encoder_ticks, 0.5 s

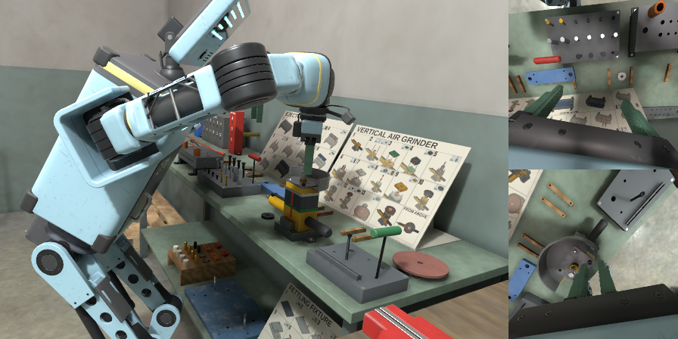R joints 146 30 -104 98 -67 88 72, 495 -127 193, 0 -1 -100, -13 -99 1, 19. L joints 152 79 -88 122 -65 115 -119, 347 387 255, 2 1 -100, -21 98 0, 106. Torso joints 386. Base. Camera 379 -1048 407, -2 97 -24, 100 3 7
3710,2387,870,3164,1291,3052,2872,19,3777,2945,1048,3435,1306,3358,692,106,386,0,0,2048

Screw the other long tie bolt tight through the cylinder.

3678,2425,915,3133,1258,3105,2370,22,3778,2945,1048,3435,1307,3358,692,106,386,0,0,2048
